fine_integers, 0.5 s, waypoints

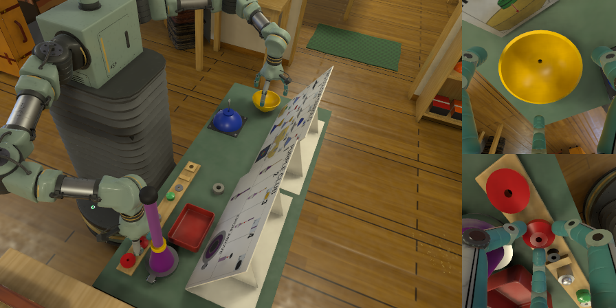R 448 -464 26, 0 0 -100, -50 86 0, 36, tips 0 -26 146, 23 14 147, -22 13 147. L 577 302 84, 0 0 -100, 0 -100 0, 133, tips 0 75 146, 64 -37 147, -64 -37 147. Base. Camera 810 -808 915, -21 64 -74, 92 38 7
44761,-46431,2569,8169,-30307,56,3595,0,-2591,14648,2264,1352,14681,-2214,1294,14659,57695,30220,8427,31416,27,4,13279,0,7475,14629,6415,-3714,14713,-6438,-3711,14691,0,0,0

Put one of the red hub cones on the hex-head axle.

45095,-38799,6555,8180,-30318,65,2132,0,-2091,14448,1616,796,14433,-1713,995,14459,57696,30207,8443,31417,26,8,13330,0,7472,14632,6455,-3724,14702,-6478,-3721,14681,5,-9,-1
